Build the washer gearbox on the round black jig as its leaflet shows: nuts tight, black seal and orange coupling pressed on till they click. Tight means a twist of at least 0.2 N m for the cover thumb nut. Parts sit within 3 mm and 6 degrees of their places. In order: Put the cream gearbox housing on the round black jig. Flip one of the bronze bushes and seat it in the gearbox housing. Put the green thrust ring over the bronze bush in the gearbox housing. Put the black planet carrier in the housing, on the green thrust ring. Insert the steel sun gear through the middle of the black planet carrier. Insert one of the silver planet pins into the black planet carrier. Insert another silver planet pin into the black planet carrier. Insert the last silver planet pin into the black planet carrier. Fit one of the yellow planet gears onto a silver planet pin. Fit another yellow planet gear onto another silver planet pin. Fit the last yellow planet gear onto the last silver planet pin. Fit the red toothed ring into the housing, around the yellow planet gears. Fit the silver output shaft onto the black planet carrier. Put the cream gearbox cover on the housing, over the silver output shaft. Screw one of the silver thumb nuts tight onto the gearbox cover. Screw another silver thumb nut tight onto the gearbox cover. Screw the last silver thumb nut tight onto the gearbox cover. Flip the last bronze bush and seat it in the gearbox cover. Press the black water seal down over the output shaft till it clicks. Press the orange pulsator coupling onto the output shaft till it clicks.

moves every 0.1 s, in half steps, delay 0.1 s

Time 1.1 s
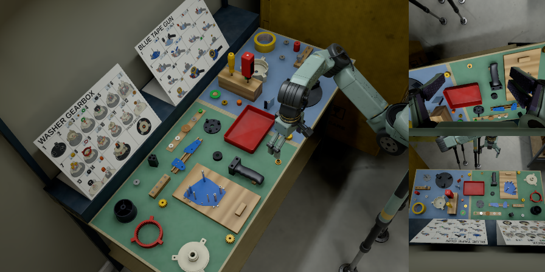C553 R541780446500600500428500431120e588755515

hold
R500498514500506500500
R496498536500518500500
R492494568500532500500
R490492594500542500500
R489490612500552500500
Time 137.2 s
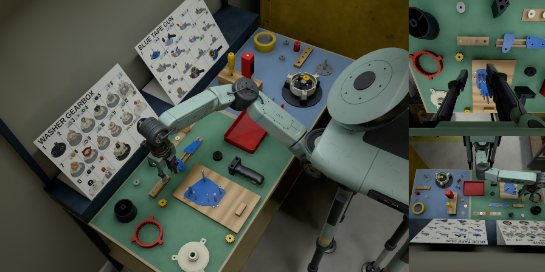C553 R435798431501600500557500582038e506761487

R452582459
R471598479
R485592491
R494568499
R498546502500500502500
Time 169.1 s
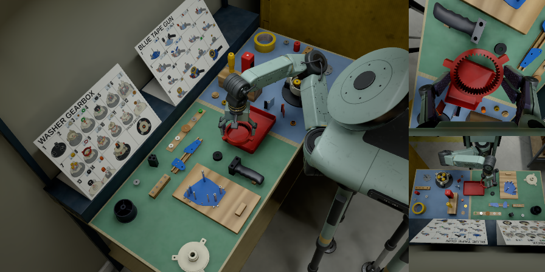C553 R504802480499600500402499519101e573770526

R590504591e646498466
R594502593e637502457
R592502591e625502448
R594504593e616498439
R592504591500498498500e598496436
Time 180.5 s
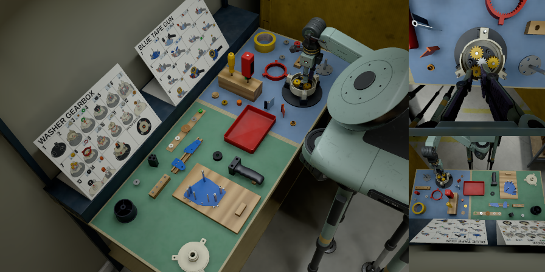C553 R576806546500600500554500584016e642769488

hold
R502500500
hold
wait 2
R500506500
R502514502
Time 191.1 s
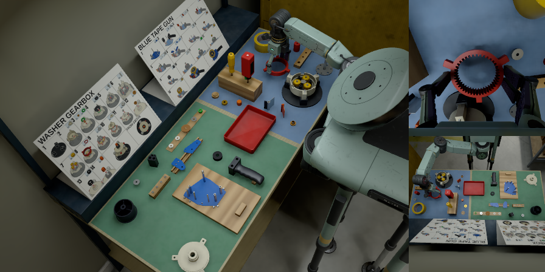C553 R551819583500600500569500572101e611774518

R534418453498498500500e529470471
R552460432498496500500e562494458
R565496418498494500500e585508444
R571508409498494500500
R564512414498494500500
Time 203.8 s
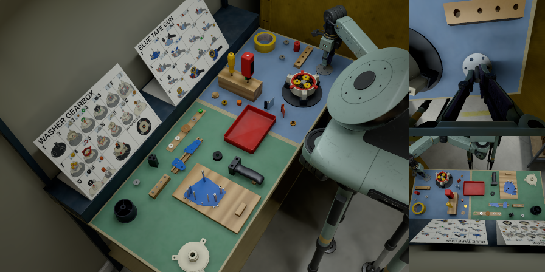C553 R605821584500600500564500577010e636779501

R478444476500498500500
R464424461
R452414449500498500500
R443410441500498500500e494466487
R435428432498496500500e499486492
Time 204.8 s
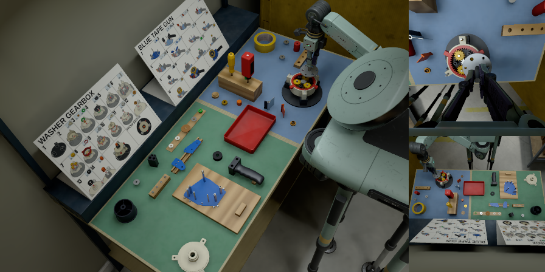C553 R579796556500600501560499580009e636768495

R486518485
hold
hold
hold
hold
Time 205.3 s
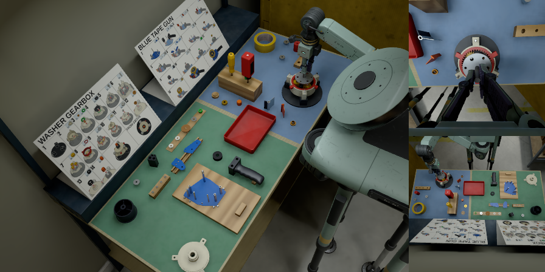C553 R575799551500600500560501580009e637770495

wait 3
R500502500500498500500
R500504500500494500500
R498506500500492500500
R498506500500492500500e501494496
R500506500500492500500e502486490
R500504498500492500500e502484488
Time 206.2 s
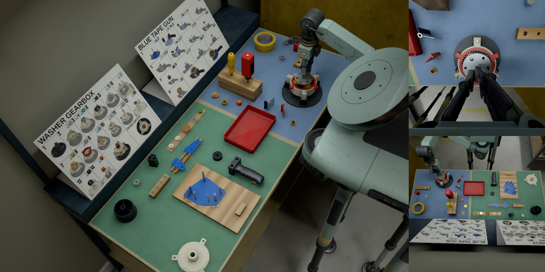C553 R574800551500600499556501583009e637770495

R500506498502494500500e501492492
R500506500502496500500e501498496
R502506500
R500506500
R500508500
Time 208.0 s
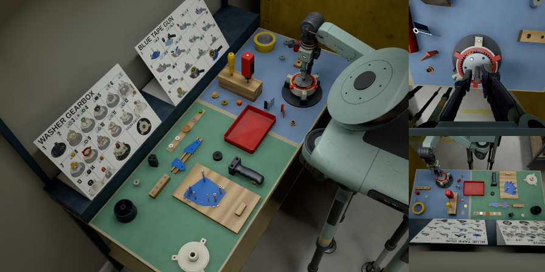C553 R575803551500600500552500586024e638769493

hold
R500494500
R500480500
R500466500e490498510
R500458500e489500514
R500464500e489502514
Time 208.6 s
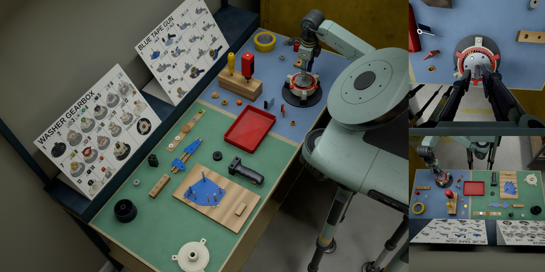C553 R575799551500600500552500586024e637769494

R500480500e492502511
hold
hold
hold
R487496482500500500530
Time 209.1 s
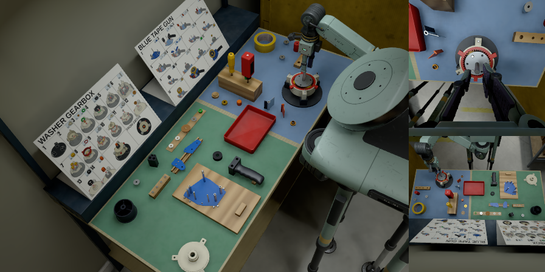C553 R575794551500600500552500586024e636769496

R473492459
R459494434500498500500
R444498415e500498498
R434504401498496500500e496494501
R433506397498496500500e490496508
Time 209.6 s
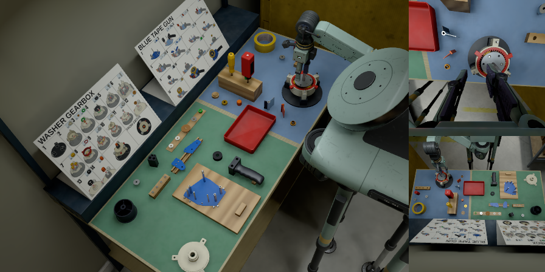C553 R566793538500600501551500586044e637768494

R431506395e485496516
R429506392498498502500e476494524
R429508392498496502500e466496535
R429508392e454494543
R429508392498496500500e438494554
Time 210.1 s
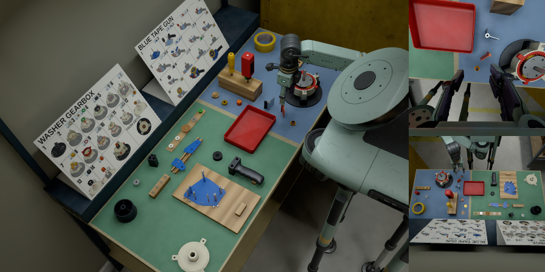C553 R548795510500600501548499588054e632766498

R431506395e422498564
R431506395498496502500e405498567
R429506394e390492562
R427508392498498502500e375482554
R427508392498496502500e368474538
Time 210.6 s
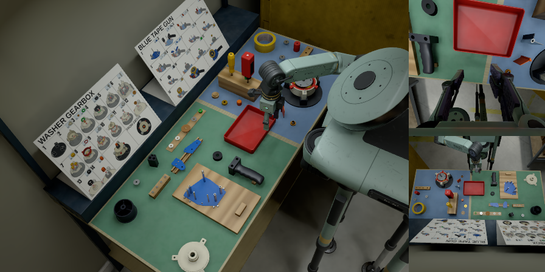C553 R530797482500600501546499589054e609763514

R431506395e359476526
R429506392e338488521
R429506394498498500500e330496509
R429508394498496500500e318512495
R429508392498496502500e319520477
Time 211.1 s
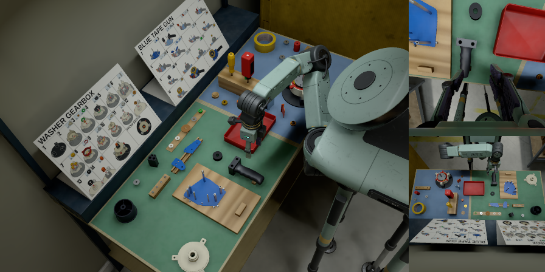C553 R511799454501600501544499590054e569757520

R429506394498496502500e331520459
R429506392e348512441
R430508390498496502500e364510428
R429508392e378510418
R427508392e387518412
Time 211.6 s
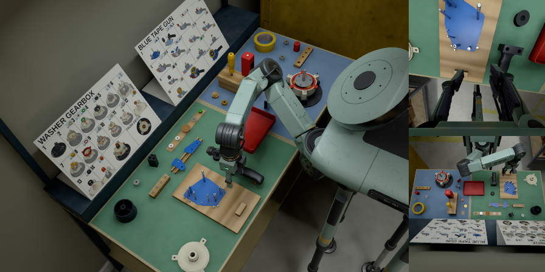C553 R493801425501600501541499591054e525761506

R429508392500498502500e405510404
R428510390500496502500e422500399
R431518395499496504500e437498404
R432530399e443508405
R432540401498498502500
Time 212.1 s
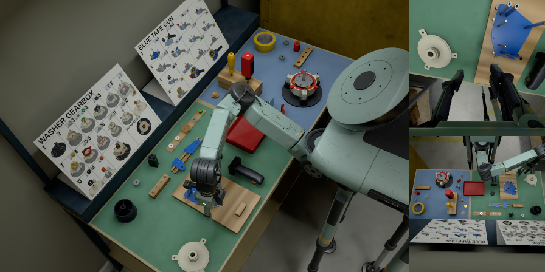C553 R474804397501600501538499592054e501762480

R434544401498496502500
R440542411
R450538424
R466536451
R482532477
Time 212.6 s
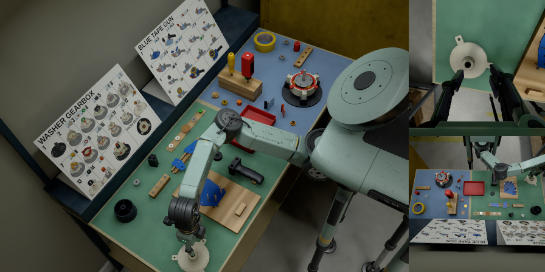C553 R459814373501600501536499593054e490767456

R493518493
hold
hold
R498500500500498502500
hold
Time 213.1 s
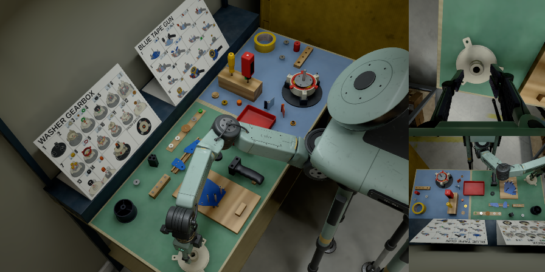C553 R457819370500600500536500593054e489769453

R500500500500500500500
hold
hold
R500510502
R498520502
R498532502
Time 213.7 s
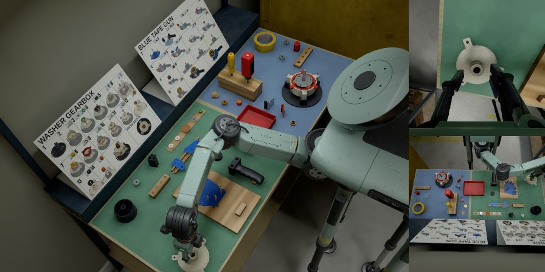C553 R457819370500600500536500593054e489769453

R500534500
R500528500
R500518500
R500510500
hold
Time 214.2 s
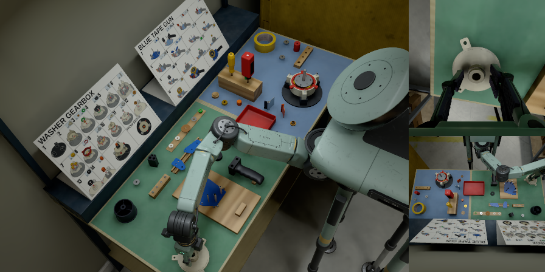C553 R456827370500600500536500593054e488773454

hold
hold
R500500500500500500474
hold
hold
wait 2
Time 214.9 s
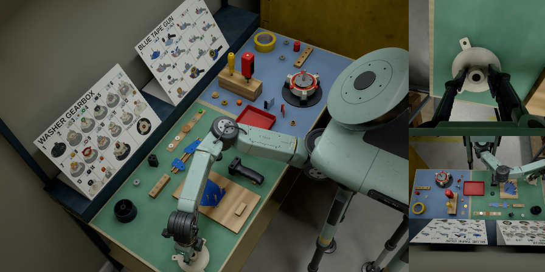C553 R456827370500600500536500593043e488773454

hold
hold
hold
hold
hold
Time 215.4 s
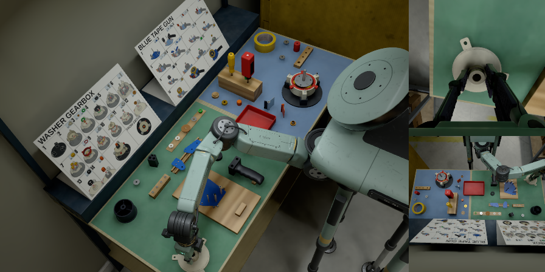C553 R456827370500600500536500593037e488773454

R500488500
R500468500
R500440500
R500414500
R500404500
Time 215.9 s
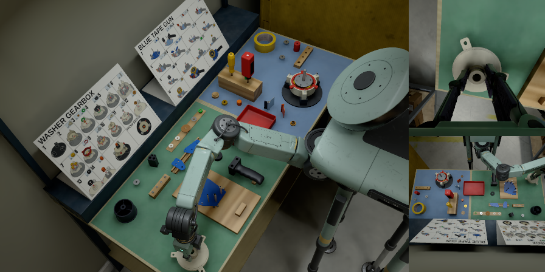C553 R456818370500600500536500593036e489770454

R500410500
R500426500
R500450500
R500472500
hold
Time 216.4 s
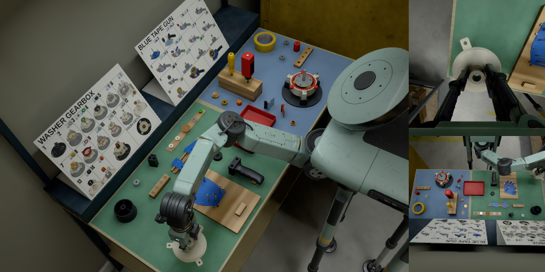C553 R456799370500600500536500593036e492761450

hold
hold
B500498500
B500493500
B500485500
B500477500
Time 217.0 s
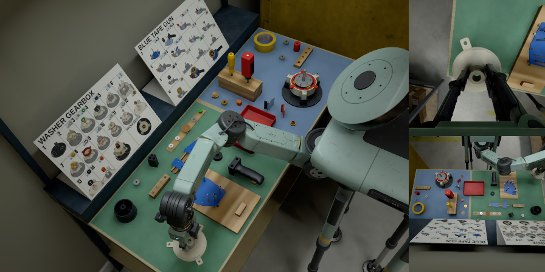C553 R457798371500600500536500593036e493760450

B500470500
B500465500
B500462500
B500462500
B500463500
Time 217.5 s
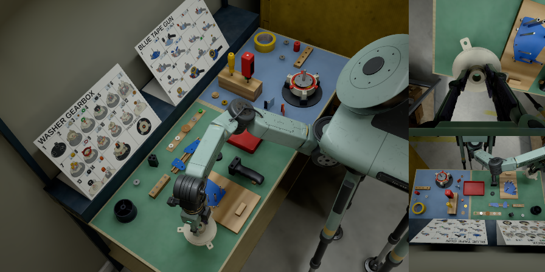C553 R466798385500600500536500593036e503760464

B500465500
B500468500
B500473501
B500480501
B500488500
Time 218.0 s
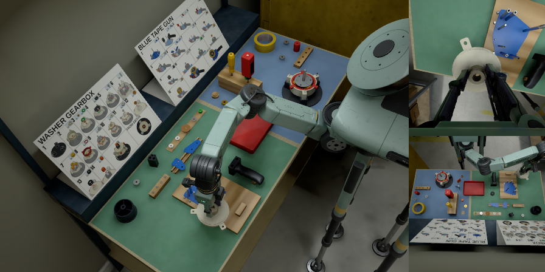C553 R476798399500600500536500593036e513760479

hold
hold
R502500502 B500500500
R513498520500502500500
R527496541500504500500
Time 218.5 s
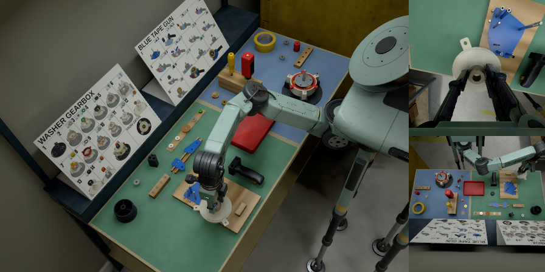C553 R478798402500600500536500593036e514760481

R543494566500508500500e507512576
R556492587500510498500e514518596
R564492600500512498500e530508607
R567492603500512498500
R569492605500512498500
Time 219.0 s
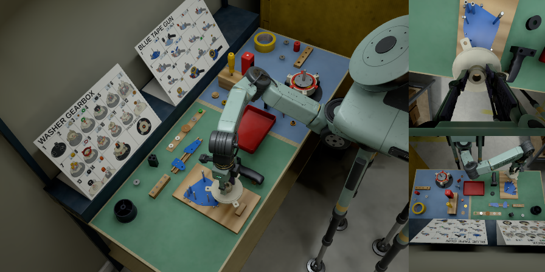C553 R490797421499600500543501590036e519761503

R569492605501512496500
R569492607503512496500e563512596
R567492605503512496500e571512591
R569492607501512496500e590506591
R569490605500512498500e595512585
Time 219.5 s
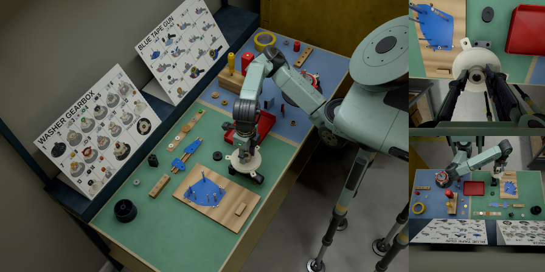C553 R508795449499600500553501585036e536763530

R569490605500512498500e590526578
R569492607502512498500e603524573
R567492605503510496500e631506563
R571492608501512496500e660496552
R571490608500512498500e668498537
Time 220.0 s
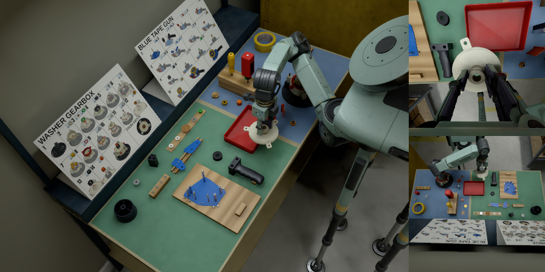C553 R526793477499600500561501579036e565767551

R569492607500512498500e669504521
R567492605500512498500e673500497
R567492605500512498500e677490474
R571490608502512498500e677484451
R569490605502512498500e650492445
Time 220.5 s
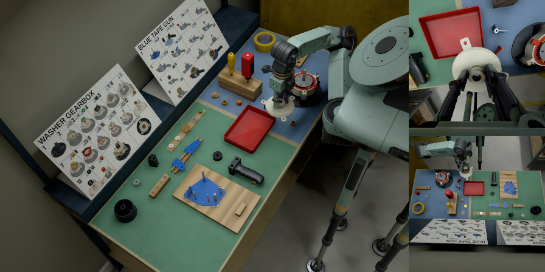C553 R545791506500600499570501571036e611767555

R569492605500512500500e634492432
R569492607500512500500e616490427
R569490605502512500500e589490430
R566490603502510498500e564500448
R561494596502510498500e545504461
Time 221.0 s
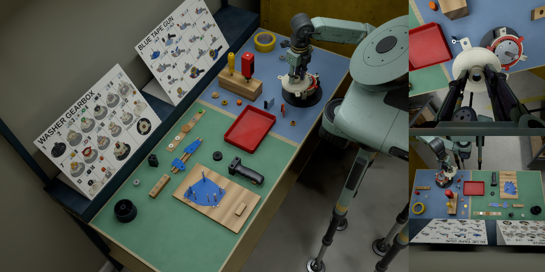C553 R563789534500600499577501563036e645765538

R551498580502508498500e532500469
R533508554502506500500e522500477
R516516527
R504512511
R501504504
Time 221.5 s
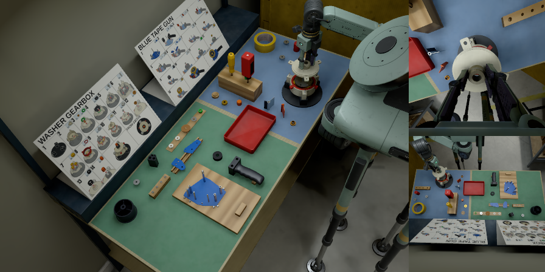C553 R574790551500600500581500558036e654767531

hold
hold
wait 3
R500508500e503494492
R500516498e508494487
R500526498e510500490
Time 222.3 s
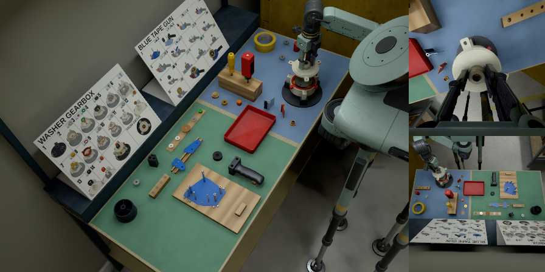C553 R575791552500600500581500558036e654767530

R500536500e510500488
R500538502e510502490
R500536500
R500528500
R500520500
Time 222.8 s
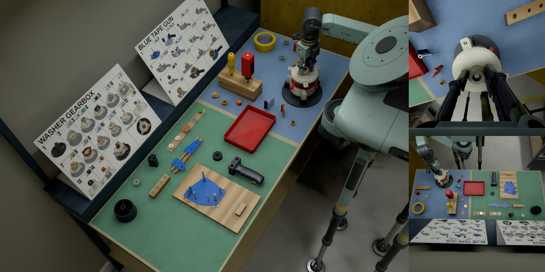C553 R575800552500600500581500558036e657768528

hold
R500502500
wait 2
R500502500
R500506498502502500500
R500508500
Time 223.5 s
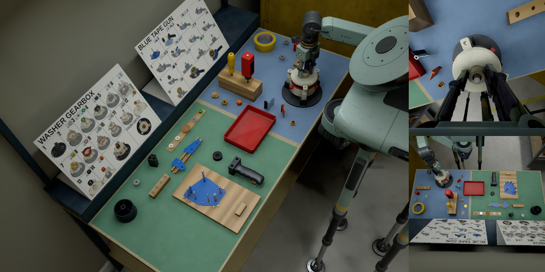C553 R575803552500600500581500558036e657769528

R500508500
R500510500
R500510500
R500510500
R500510500
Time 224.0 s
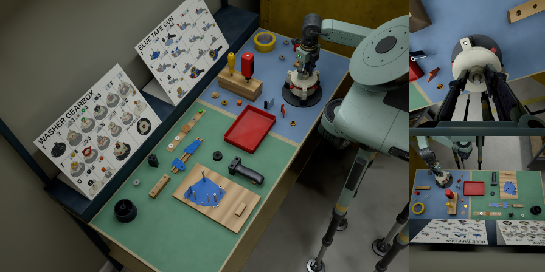C553 R575805552500600501582500558036e658770528

R500510500
R500510500
R500510500
R500510500
hold
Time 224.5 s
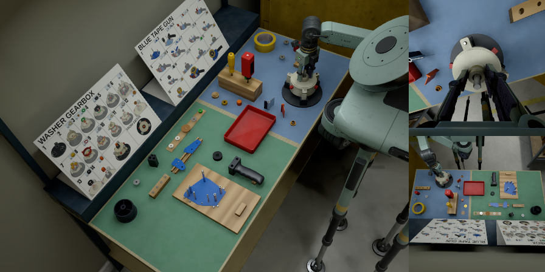C553 R574808552500600501582500558036e659771528

R500502500
R500502500
hold
hold
R500502500500500500511
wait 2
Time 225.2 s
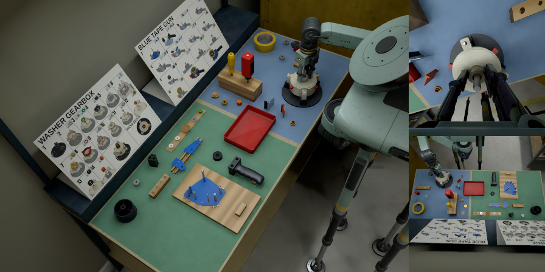C553 R574809552500600501582500558038e659772528

hold
hold
hold
R500488500
R500468500
R499442508500492500500
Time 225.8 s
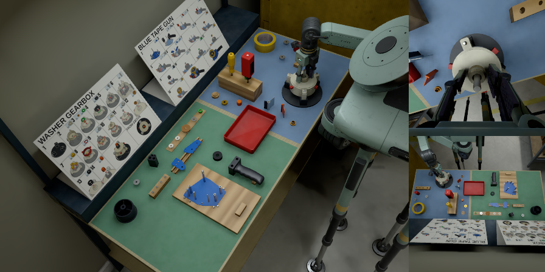C553 R575809552500600501582500558048e659771528

R494420523500480500500
R487436542500462500500
R483482564500442498500e466494533
R480520580500430498500e467508537
R478538583500426500500e470512535
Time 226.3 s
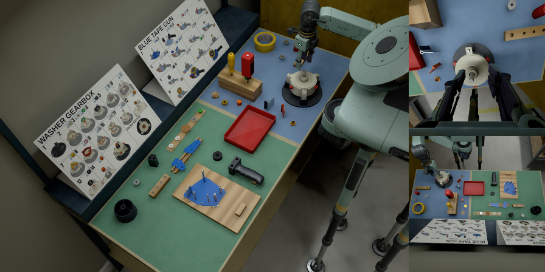C553 R572795560500600501563500577048e652767533

R478546583500424500500e469520537
R480548582502424500500e468512531
R478548583502424500500e466520535
R478548583502426500500e463532540
R478548583502426500500e462518534
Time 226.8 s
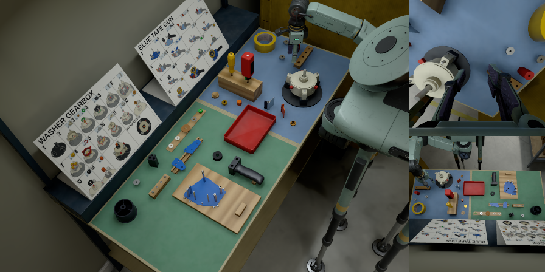C553 R566806582500600499499501600048e643772543

R479548584502426500500e460516530
R480544580504428501500
R482544570504438501500
R487540555502452500500
R491534531502472500500
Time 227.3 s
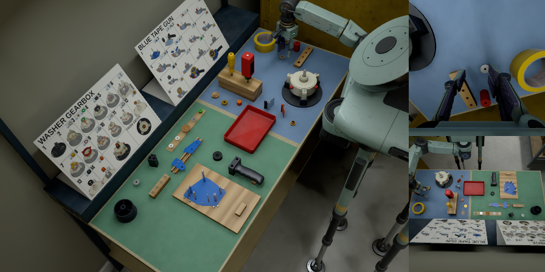C553 R561818603500600499439501579048e632779552

R496524511502488500500
R499512504
hold
hold
hold
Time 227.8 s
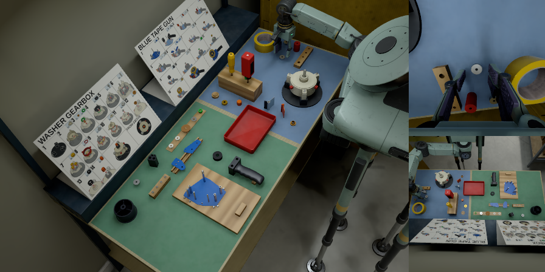C553 R560823607500600499429500571048e630782554

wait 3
R498506498500500500492
R498514498
R498522498
R500524498
R500520500
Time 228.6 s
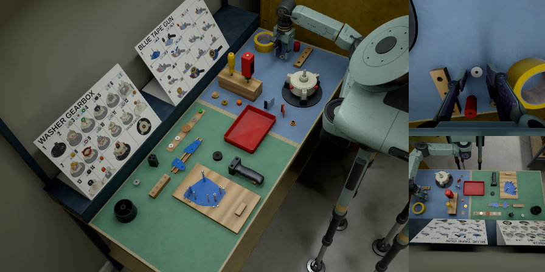C553 R559826607500600499429500571040e630783554

R500514500
hold
hold
hold
R500500500500500500476
hold
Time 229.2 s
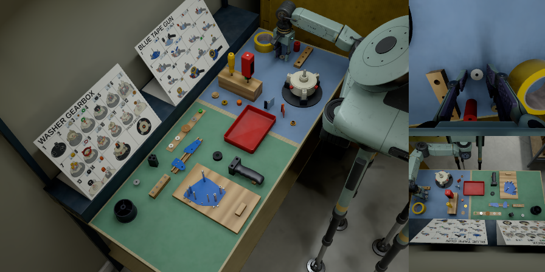C553 R559829607500600500429500571040e631785554

hold
hold
hold
hold
hold
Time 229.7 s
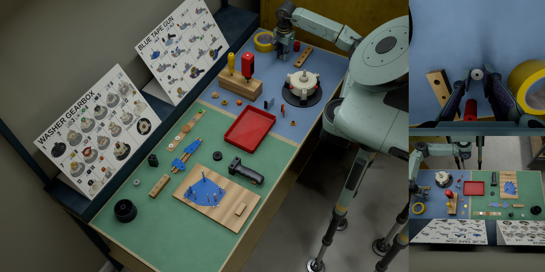C553 R559829607500600500429500571024e631785554

R500500500500500500490
R501490494500492500500
R501474482500482500500
R500456464502464500500e515466484
R500444443500444500500e521448475
